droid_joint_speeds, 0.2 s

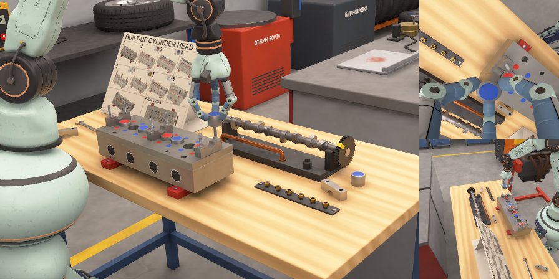R joints 55 15 110 9 50 -157, 245 -364 206, 0 -1 -100, -12 99 -1, 28, tips 0 -23 146, 19 11 145, -18 11 146. Torso joints 267. Base. Camera -647 -1248 655, 65 66 -38, 69 -72 -6

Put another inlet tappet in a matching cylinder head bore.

[-0.33, -0.47, 0.63, -0.02, -0.20, 0.17, 0.91, 0.000, 0.000, 0.000, 0.000, 0.000, 0.000, 0.000, 0.000, 0.000, 0.000, 0.000, 0.000, 0.00]
